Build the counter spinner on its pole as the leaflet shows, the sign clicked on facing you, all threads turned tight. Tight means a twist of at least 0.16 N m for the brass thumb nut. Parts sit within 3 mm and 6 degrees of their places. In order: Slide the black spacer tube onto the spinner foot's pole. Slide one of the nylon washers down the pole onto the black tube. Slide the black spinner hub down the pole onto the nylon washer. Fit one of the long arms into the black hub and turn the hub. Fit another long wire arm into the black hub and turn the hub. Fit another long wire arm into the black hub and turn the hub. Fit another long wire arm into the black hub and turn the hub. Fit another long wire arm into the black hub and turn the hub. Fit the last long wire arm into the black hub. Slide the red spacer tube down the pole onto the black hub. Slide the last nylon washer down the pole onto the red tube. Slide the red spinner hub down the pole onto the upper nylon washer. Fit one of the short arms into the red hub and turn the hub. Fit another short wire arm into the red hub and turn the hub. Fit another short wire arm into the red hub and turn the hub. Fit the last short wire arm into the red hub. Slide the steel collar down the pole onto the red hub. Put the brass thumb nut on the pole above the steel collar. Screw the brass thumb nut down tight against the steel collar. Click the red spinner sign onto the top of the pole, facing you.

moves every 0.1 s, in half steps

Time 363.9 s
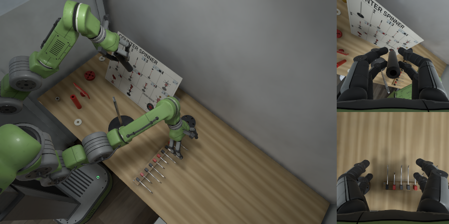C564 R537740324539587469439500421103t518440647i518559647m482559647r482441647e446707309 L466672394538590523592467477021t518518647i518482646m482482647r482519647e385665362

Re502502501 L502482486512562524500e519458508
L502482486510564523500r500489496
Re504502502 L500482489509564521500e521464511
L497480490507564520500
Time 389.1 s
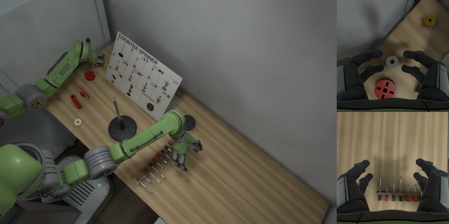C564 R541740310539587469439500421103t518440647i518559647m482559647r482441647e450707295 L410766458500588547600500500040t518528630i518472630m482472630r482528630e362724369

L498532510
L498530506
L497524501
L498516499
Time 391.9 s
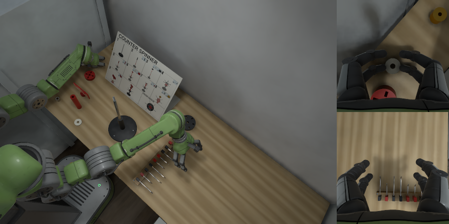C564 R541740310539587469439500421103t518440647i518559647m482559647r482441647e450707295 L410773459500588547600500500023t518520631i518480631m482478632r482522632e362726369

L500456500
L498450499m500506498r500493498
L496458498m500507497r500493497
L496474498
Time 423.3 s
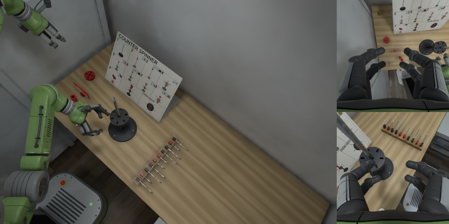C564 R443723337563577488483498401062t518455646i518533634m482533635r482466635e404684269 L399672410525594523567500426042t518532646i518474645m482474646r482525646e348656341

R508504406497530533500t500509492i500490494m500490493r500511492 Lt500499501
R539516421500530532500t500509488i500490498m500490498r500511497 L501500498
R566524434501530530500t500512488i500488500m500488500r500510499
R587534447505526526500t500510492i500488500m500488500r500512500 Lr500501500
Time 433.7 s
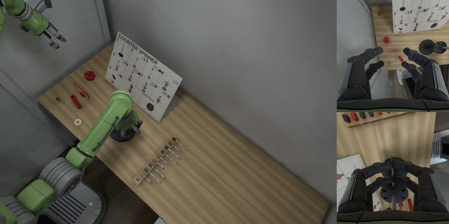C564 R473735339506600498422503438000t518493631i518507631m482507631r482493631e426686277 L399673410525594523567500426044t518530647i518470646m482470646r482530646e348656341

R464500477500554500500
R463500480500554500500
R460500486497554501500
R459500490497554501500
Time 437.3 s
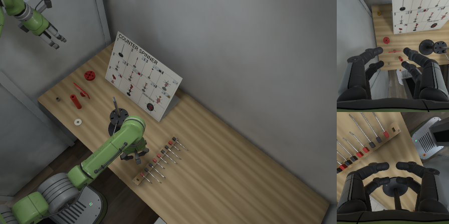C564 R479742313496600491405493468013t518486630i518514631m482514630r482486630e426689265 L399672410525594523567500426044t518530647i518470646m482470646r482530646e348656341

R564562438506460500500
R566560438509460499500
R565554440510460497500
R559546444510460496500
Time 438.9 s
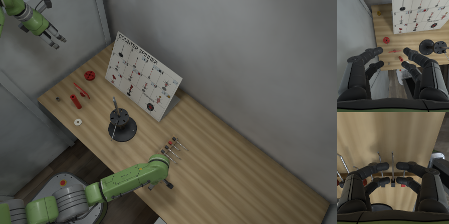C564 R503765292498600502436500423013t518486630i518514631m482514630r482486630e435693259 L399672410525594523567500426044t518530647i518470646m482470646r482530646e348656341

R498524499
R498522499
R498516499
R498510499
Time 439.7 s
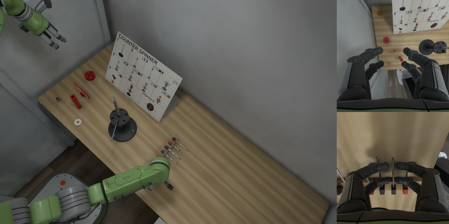C564 R504771292496600503435500424013t518486630i518514631m482514630r482486630e436694259 L399672410525594523567500426044t518530647i518470646m482470646r482530646e348656341

Rt500503500i500497500m500498501r500503500
Rt500505500i500495499m500496500r500505500
hold
Rt500504500i500495499m500496500r500505500
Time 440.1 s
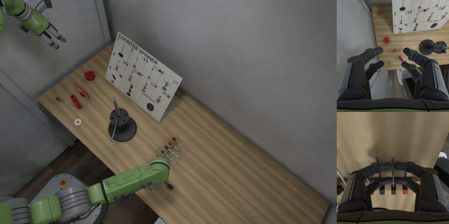C564 R504771292496600503435500424004t518490630i518510630m482510630r482490631e436694259 L399672410525594523567500426044t518530647i518470646m482470646r482530646e348656341

Rt500503500i500495500m500496501r500505500
Rt500503500i500495500m500496501r500505500
Rt500504500i500495500m500496501
Rt500501499i500497498m500498499r500503498
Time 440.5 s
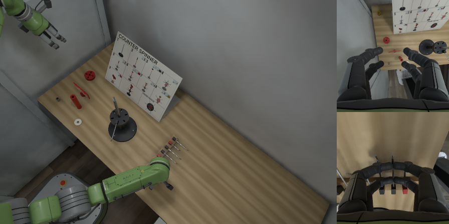C564 R504771292496600503435500424000t518493631i518508632m482508631r482493632e436694259 L399672410525594523567500426044t518530647i518470646m482470646r482530646e348656341

Rt500505496i500490493m500491494r500510493
Rt500509493i500484488m500485489r500516488
Rt500510492i500482487m500483487r500518487
hold
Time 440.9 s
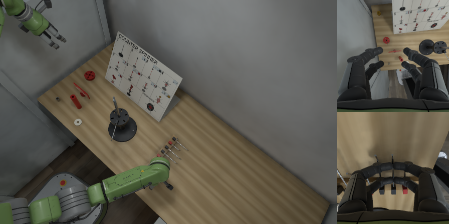C564 R504771292496600503435500424000t518493630i518508631m482508630r482493631e436694259 L399672410525594523567500426044t518530647i518470646m482470646r482530646e348656341

R497494501m500483488
R497484501
R498468499
R496452498
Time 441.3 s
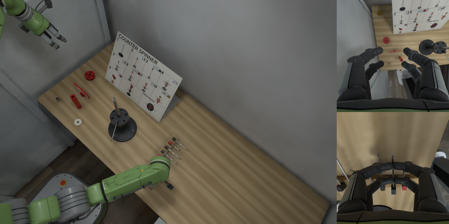C564 R504766292497600503435500424000t518493630i518508631m482508631r482493631e435694259 L399673410525594523567500426044t518530647i518470646m482470646r482530646e348656341

R498450499t500508494i500484489m500485490r500516489
R498462499t500509494i500483488m500484489r500517488
R498478499t500508494i500484489m500485490r500516489
Rt500506496i500487491m500488492r500513491
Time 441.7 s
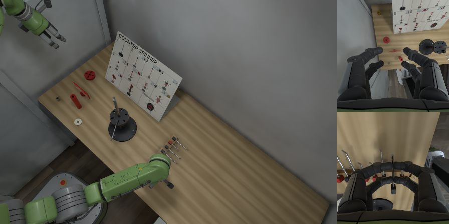C564 R503760292497600503435501424000t518493630i518508631m482508631r482493631e435692259 L399672410525594523567500426044t518530647i518470646m482470646r482530646e348656341

hold
hold
hold
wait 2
R496496500
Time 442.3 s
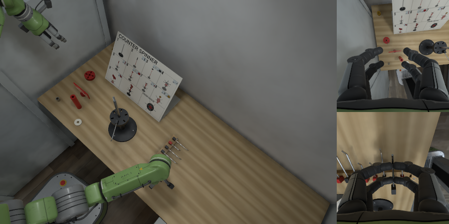C564 R503760292497600503435500424000t518493630i518508631m482508631r482493631e435692259 L399672410525594523567500426044t518530647i518470646m482470646r482530646e348656341

hold
hold
hold
R493490508502500501500
R484480519504500500500
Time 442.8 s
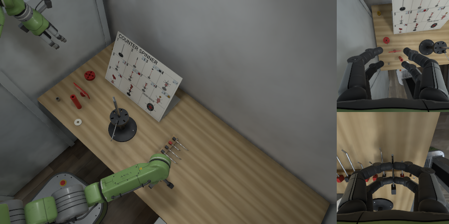C564 R503759293496600504435500424000t518493630i518508631m482508631r482493631e434692259 L399672410525594523567500426044t518530647i518470646m482470646r482530646e348656341

R474464537505500498500
R463448554505502498500
R455434568505502498500i500486490m500487491r500514491
R449428577t500508495i500484489m500485490r500516489
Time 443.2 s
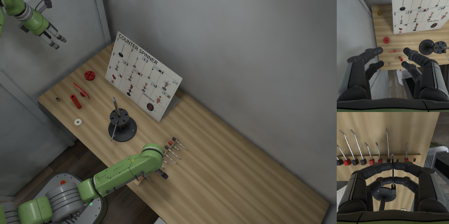C564 R496749303498600507434505425000t518493630i518508631m482508631r482493631e430691260 L399672410525594523567500426044t518530647i518470646m482470646r482530646e348656341

R450428581t500509494i500483487m500483488r500517488
R450430585498500499500i500482486m500483487r500518487
R451438588494502498500
R451446593491502496500
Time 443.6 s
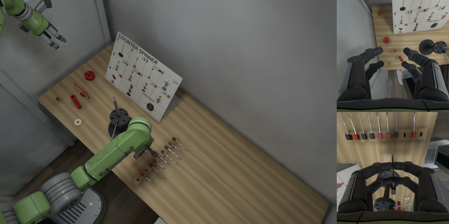C564 R486735321500600506434504425000t518493630i518507631m482508630r482493631e429686267 L399672410525594523567500426044t518530647i518470646m482470646r482530646e348656341

R456462588486500497500
R460474581486500497500t500506496i500487490m500487491r500513491
R471486560488500497500
R480494537492500499500
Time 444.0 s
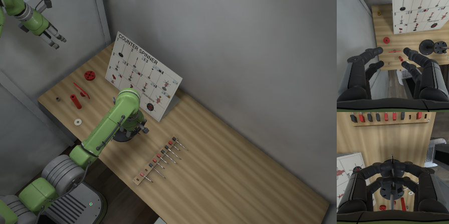C564 R478729337503600497434499425000t518493630i518507631m482508630r482493631e430680280 L399673410525594523567500426044t518530647i518470646m482470646r482530646e348656341

R489498515
hold
hold
hold
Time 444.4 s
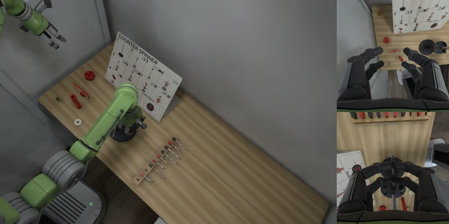C564 R477729340503600494434497425000t518493630i518507631m482508630r482493631e430679282 L399672410525594523567500426044t518530647i518470646m482470646r482530646e348656341

hold
hold
R501498498
R501500498
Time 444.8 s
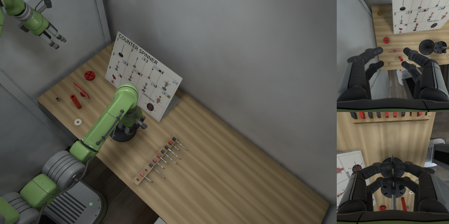C564 R477729340503600494434498425000t518493630i518507631m482508630r482493631e430679282 L399673410525594523567500426044t518530647i518470646m482470646r482530646e348656341

hold
hold
hold
R497500501
R494502504
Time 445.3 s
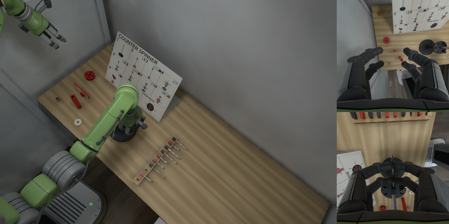C564 R477730340503600494434498425000t518493630i518507631m482508630r482493631e430679282 L399672410525594523567500426044t518530647i518470646m482470646r482530646e348656341

R494504504
R494506504
R496508500
R496510498
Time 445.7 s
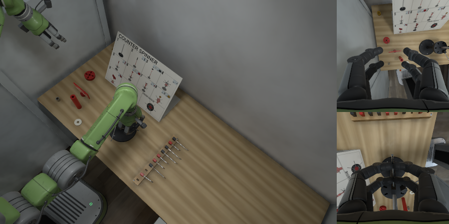C564 R476731342503600494434498425000t518493630i518507631m482508630r482493631e430680282 L399673410525594523567500426044t518530647i518470646m482470646r482530646e348656341

R497508497
R499504497
Re502486505
hold
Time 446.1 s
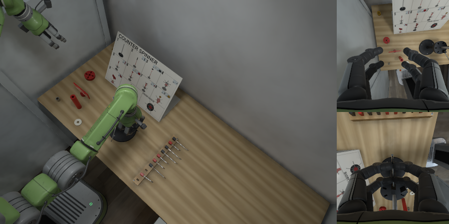C564 R476732341503600494434498425000t518493630i518507631m482508630r482493631e430680282 L399672410525594523567500426044t518530647i518470646m482470646r482530646e348656341

hold
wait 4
R497498497
hold
hold
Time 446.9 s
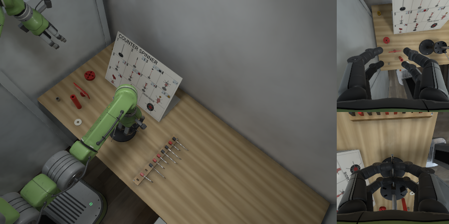C564 R476732341503600494434498425000t518493630i518507631m482508630r482493631e430680282 L399673410525594523567500426044t518530647i518470646m482470646r482530646e348656341

hold
R498502499
R499506497t500505497
R495510496498504499500
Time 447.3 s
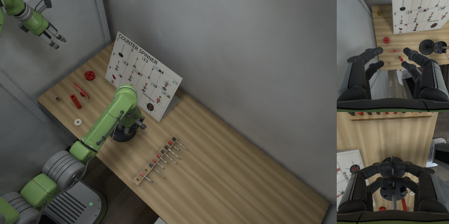C564 R476733341503600494434498425000t518493630i518507631m482508630r482493631e430680282 L399673410525594523567500426044t518530647i518470646m482470646r482530646e348656341

R490510492498512499500
R483506484500528500500
R475502477502542501500
R469500475500550500500t500506497i500486490r500514491
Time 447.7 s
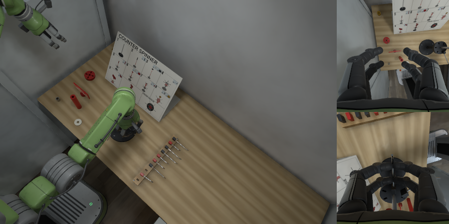C564 R473735339502600494421497439000t518493630i518507631m482508630r482493631e428683279 L399673410525594523567500426044t518530647i518470646m482470646r482530646e348656341

R464500477500552500500t500507496i500484489m500485489r500516489
R462500482500554500500t500508495i500483487m500483488r500517488
R461500484499554502500t500509494i500482486m500482487r500518487
R461500489499554502500
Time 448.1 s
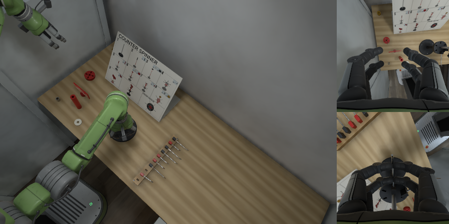C564 R465735335499600494403498474000t518493630i518507631m482508630r482493631e424686275 L399672410525594523567500426044t518530647i518470646m482470646r482530646e348656341

R460498492499552502500
R460498497499552502500
R461500499499550502500
R470500501500538500500
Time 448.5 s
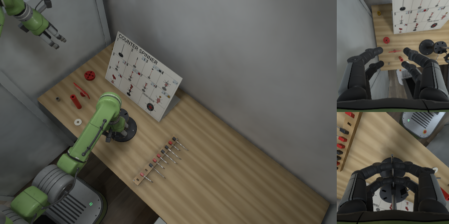C564 R457735334496600495401497512000t518493630i518507631m482508630r482493631e420689272 L399673410525594523567500426044t518530647i518470646m482470646r482530646e348656341

R480498501500524500500
hold
R501500498499496502500t500507496i500484489m500485489r500516489
R506500496499490502500t500505497i500487491m500487491r500513491
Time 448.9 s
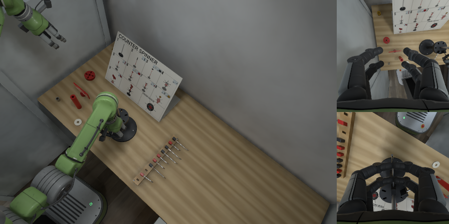C564 R455735334496600495402497522000t518493630i518507631m482508630r482493631e420690272 L399673410525594523567500426044t518530647i518470646m482470646r482530646e348656341

R506498496500492500500
hold
hold
hold
Rt500503499i500493496m500493496r500507496
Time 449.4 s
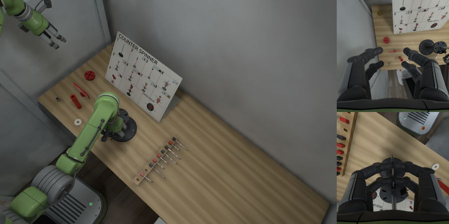C564 R455735334496600494402497518000t518493630i518507631m482508630r482493631e420689272 L399672410525594523567500426044t518530647i518470646m482470646r482530646e348656341

Rt500500501i500499500m500499500r500501500
Rt500499500i500501500m500501500r500499500
Rt500498500i500502500m500502500r500498500
R501496498t500497500i500503500m500503500r500497500
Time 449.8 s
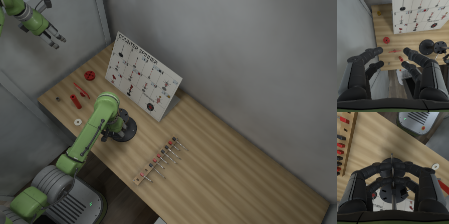C564 R455735334496600494402497518000t518492631i518508631m482508631r482492631e420689272 L399673410525594523567500426044t518530647i518470646m482470646r482530646e348656341

R500492500t500494500i500506500m500506500r500493500
R498484499
R498474499r500496500
R503468497500498500500
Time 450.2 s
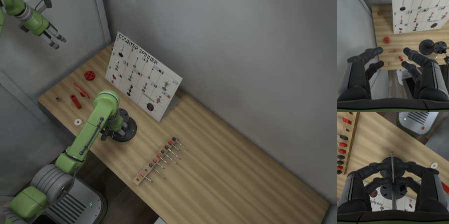C564 R456731334496600495402497518011t518486631i518513631m482514631r482486631e420688273 L399673410525594523567500426044t518530647i518470646m482470646r482530646e348656341

R509468493500494500500
R524482484503486499500
R537500472503478499500
R553524459504470500500
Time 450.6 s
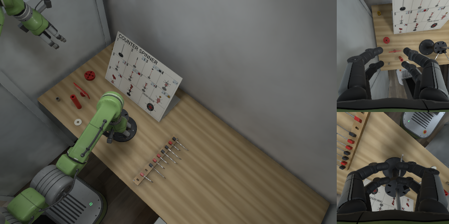C564 R462729330497600496400497506012t518486631i518514631m482514631r482486631e421685271 L399673410525594523567500426044t518530647i518470646m482470646r482530646e348656341

R565542451504462500500
R569550446505458498500
R573552443506458496500
R573554443506458496500
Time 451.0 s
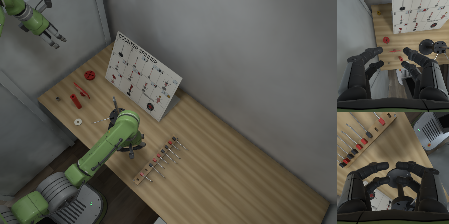C564 R475739321498600498402498479012t518486631i518514631m482514631r482486631e424690266 L399673410525594523567500426044t518530647i518470646m482470646r482530646e348656341

R572552445506458496500
R572552445507458494500
R573552443505458493500
R573554443505456493500
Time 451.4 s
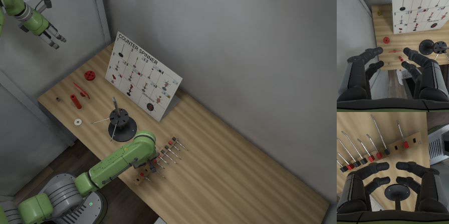C564 R493752308500600502415501447012t518486631i518514631m482514631r482486631e428693263 L399672410525594523567500426044t518530647i518470646m482470646r482530646e348656341

R572552445505458493500
R565546451505462493500
R554540457503468493500
R538528470502476494500
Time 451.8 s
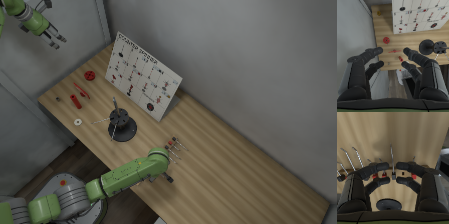C564 R506762298502600506432505427012t518486631i518514631m482514631r482486631e435694261 L399672410525594523567500426044t518530647i518470646m482470646r482530646e348656341

R523516481502486496500
R508506490
R502500496499498497500
Re499484502
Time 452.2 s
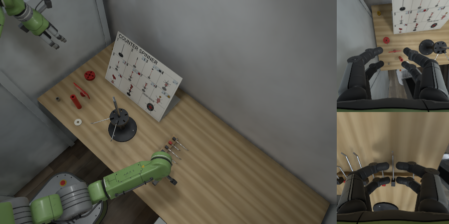C564 R509763297503600506436506424012t518486631i518514631m482514631r482486631e437694260 L399672410525594523567500426044t518530647i518470646m482470646r482530646e348656341

R497496501501500498500
hold
hold
R499504497502500501500
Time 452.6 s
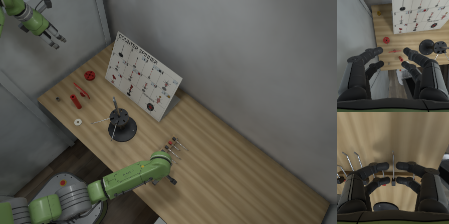C564 R509763297504600506436507424012t518486631i518514631m482514631r482486631e437693260 L399672410525594523567500426044t518530647i518470646m482470646r482530646e348656341

R498510499
R498516499503500503500
R498522499505502504500
R498524499
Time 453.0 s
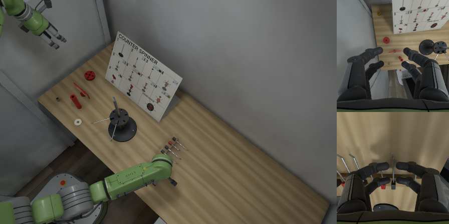C564 R509767297501600509435507424012t518486631i518514631m482514631r482486631e438693260 L399672410525594523567500426044t518530647i518470646m482470646r482530646e348656341

R498524499
R498516499
R498510499
R496504498
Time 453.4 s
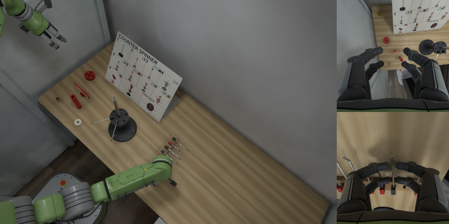C564 R509771297501600509435507425012t518486631i518514631m482514631r482486631e438694260 L399672410525594523567500426044t518530647i518470646m482470646r482530646e348656341

hold
hold
hold
Rt500506500i500495500m500495500r500506500
hold
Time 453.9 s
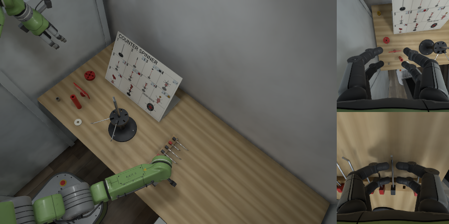C564 R509771297501600509435508425012t518486631i518514631m482514631r482486631e438694260 L399672410525594523567500426044t518530647i518470646m482470646r482530646e348656341

Ri500494500m500495500
Rt500504500i500494500m500495500r500506500
Rt500504500i500495500m500495500
Rt500504500m500495500r500501500
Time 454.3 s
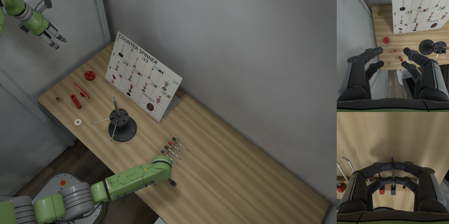C564 R509771297501600509435508425000t518493631i518507632m482508631r482493632e438694260 L399672410525594523567500426044t518530647i518470646m482470646r482530646e348656341

Rt500502497i500494495m500495496r500506495
Ri500493495
Rt500503496i500492494m500494495r500507495
Rr500508496
